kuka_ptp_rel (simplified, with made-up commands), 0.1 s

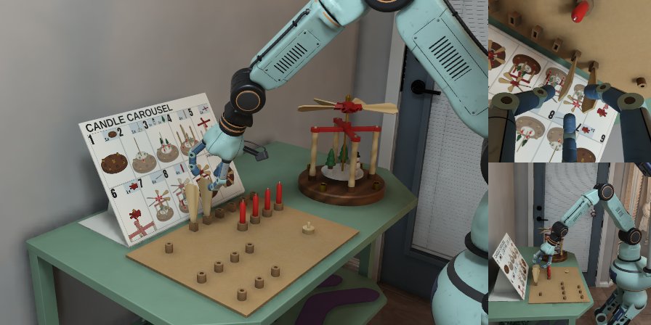R joints -15 28 101 -32 20 -47, 592 118 962, 47 -4 -88, 2 100 -3, 44, tips 0 -30 146, 26 15 146, -26 15 147. Torso joints 277. Base. Camera -200 1002 1436, 58 -74 -35, -79 -62 2

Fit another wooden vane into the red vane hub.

PTP_REL {A1 0.00, A2 0.10, A3 -0.14, A4 0.09, A5 0.06, A6 -0.10}
GRIP(43.4)
